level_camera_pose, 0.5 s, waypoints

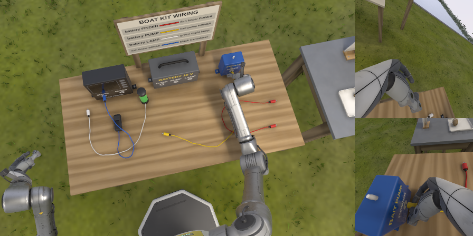R 282 1217 557, -49 69 53, 86 50 14, 2, tips 18 37 121, 20 61 123, 7 49 68, -11 47 60. L -571 1019 137, 22 50 84, 86 -50 7, 16, tips 16 -28 122, 18 -73 124, 7 -47 80, -11 -43 72. Base. Camera 1257, 0 97 26, 100 0 0
R570804389451569553586550514002t500500500i500500500m500500500r500500500 L357755284522550584586450507016t500500500i500500500m500500500r500500500 B500500500

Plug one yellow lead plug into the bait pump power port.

R570804391450569553585550515000t503525490i504477486m500500499 L357755284523550584586450507016t500499500i499500500m499500500r500501499
